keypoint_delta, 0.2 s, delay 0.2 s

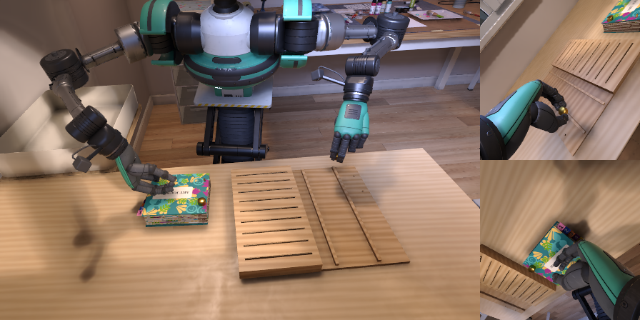R -189 487 509, 93 35 4, -35 94 -2, 11, tips 15 34 125, 23 60 125, 6 59 125, -10 40 66, -21 39 60. L 238 474 586, 0 100 -1, 33 1 94, 12, tips 15 -31 124, 23 -58 125, 7 -59 125, -10 -42 56, -22 -42 51. Base. Camera 570, -2 64 77, 100 3 0

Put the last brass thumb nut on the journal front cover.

R499506500502494501500503501t500500500m501506502r500500500l500500500 L478499481495500490506501511t500486496i499505498m500508496r500500500l500501500 B500500500
